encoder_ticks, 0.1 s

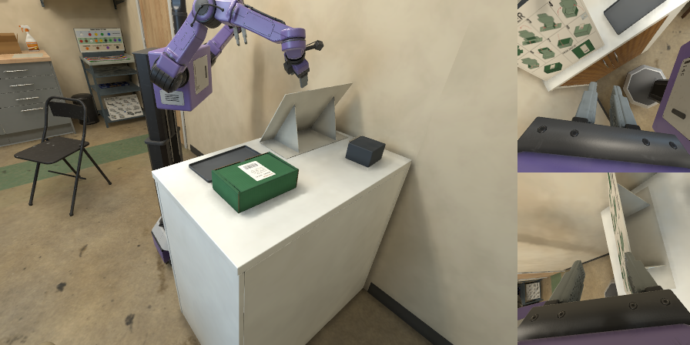R joints 148 -9 -22 80 97 -101 148, 590 -168 1214, 15 71 -69, 61 -62 -50, 64. L joints 141 46 98 118 99 102 -35, 315 52 1309, 27 -35 -90, -96 -12 -24, 24. Torso joints 782. Base. Camera 580 -1285 1442, -10 85 -52, 99 14 4
3732,1946,1802,2955,3151,894,3727,64,3647,2568,3158,3393,3175,3211,1648,24,782,0,0,2048

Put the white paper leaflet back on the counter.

3855,1922,1800,3075,3145,858,3732,64,3647,2568,3157,3392,3175,3210,1648,24,782,0,0,2048
